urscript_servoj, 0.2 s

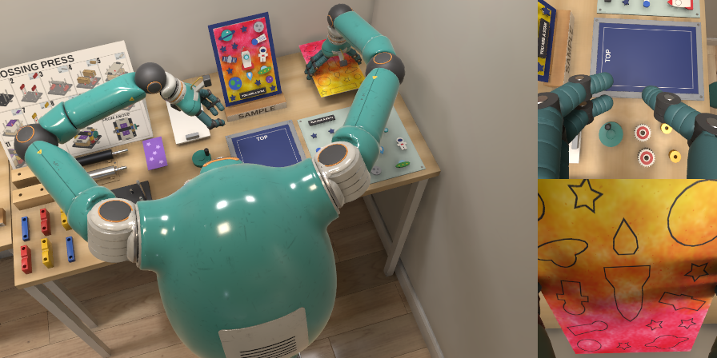R joints 80 60 -81 51 97 -68 -83, 605 -433 41, 11 0 -99, -1 100 0, 126, tips 0 -83 140, 12 83 140, -12 83 140. L joints 84 50 -57 117 -86 65 -98, 388 -33 218, 0 -58 -81, -100 0 0, 26, tips 0 22 145, 12 -21 146, -12 -21 146. Torso joints 473. Base. Camera -545 32 1381, 52 -10 -85, -26 -96 -4
servoj([1.3990, 1.0504, -1.4084, 0.8971, 1.7013, -1.1894, -1.4499]) # right
rq_move(0) # right
set_thumb([0.000, -0.083, 0.140]) # right
set_index([0.012, 0.083, 0.140]) # right
set_middle([-0.012, 0.083, 0.140]) # right
servoj([1.4586, 0.8736, -0.9907, 2.0371, -1.5009, 1.1427, -1.7074]) # left
rq_move(203) # left
set_thumb([0.000, 0.022, 0.145]) # left
set_index([0.012, -0.021, 0.146]) # left
set_middle([-0.012, -0.021, 0.146]) # left
set_torso([0.473])
set_base([0.000, 0.000, 0.0000])

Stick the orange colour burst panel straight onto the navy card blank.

servoj([1.4012, 1.0619, -1.4103, 0.9230, 1.6966, -1.1874, -1.4332]) # right
set_thumb([0.000, -0.056, 0.149]) # right
set_index([0.012, 0.060, 0.149]) # right
set_middle([-0.012, 0.062, 0.148]) # right
servoj([1.4560, 0.8814, -0.9875, 2.0488, -1.5013, 1.1408, -1.7038]) # left
rq_move(202) # left
set_base([-0.004, 0.003, 0.0000])
